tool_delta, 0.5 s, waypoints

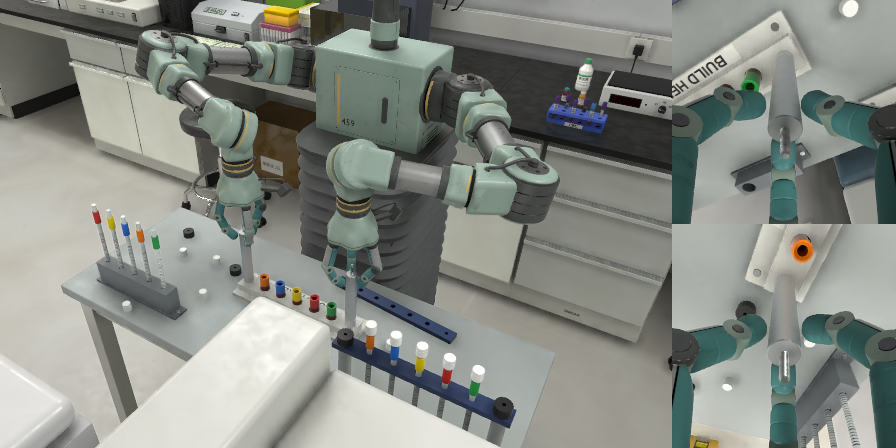R -182 678 941, 0 100 0, -61 0 -79, 28, tips 0 -22 147, 19 11 147, -19 11 147. L 36 679 809, 0 100 0, 85 0 -52, 28, tips 0 22 147, 19 -11 146, -19 -11 146. Base. Camera 831, 1 57 82, 100 -1 0

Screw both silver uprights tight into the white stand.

R500499500500500425499t500500500i500499499m500499500 L500500500500500496501t500500500i499500500m500500500 B500500500
